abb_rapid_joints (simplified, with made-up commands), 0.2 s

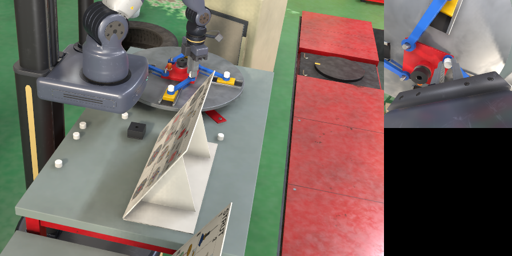R joints -45 41 112 1 27 5, 304 247 97, 0 1 -100, 63 -77 -1, 20. Torso joints 584. Base. Camera 546 -1459 1011, -11 82 -56, 98 19 9
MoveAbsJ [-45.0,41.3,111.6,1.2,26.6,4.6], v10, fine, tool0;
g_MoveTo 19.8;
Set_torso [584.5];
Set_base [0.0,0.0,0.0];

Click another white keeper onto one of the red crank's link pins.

MoveAbsJ [-44.8,42.2,111.5,1.2,25.8,4.3], v20, fine, tool0;
g_MoveTo 0.0;
Set_base [0.1,0.0,0.0];
